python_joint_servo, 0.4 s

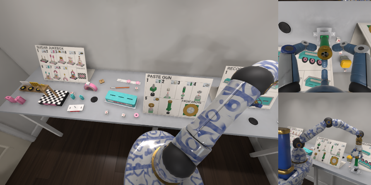R joints 53 49 -16 68 14 66 -117, 337 -509 160, 0 1 -100, 67 74 1, 45, tips 0 -31 133, 26 15 132, -26 15 132. Torso joints 542. Base. Camera 14 143 779, 60 -6 -79, -11 -99 0
arm.servo_j([0.919, 0.856, -0.286, 1.183, 0.245, 1.144, -2.050])
arm.gripper.move(0.045)
arm.move_thumb(0.000, -0.031, 0.133)
arm.move_index(0.026, 0.015, 0.132)
arm.move_middle(-0.026, 0.015, 0.132)
torso.move(0.542)
base.move(0.000, 0.000, 0.000)

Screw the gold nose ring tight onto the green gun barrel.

arm.servo_j([0.916, 0.858, -0.292, 1.183, 0.250, 1.144, -2.025])
arm.gripper.move(0.037)
arm.move_thumb(0.000, -0.027, 0.133)
arm.move_index(0.022, 0.013, 0.132)
arm.move_middle(-0.022, 0.013, 0.132)
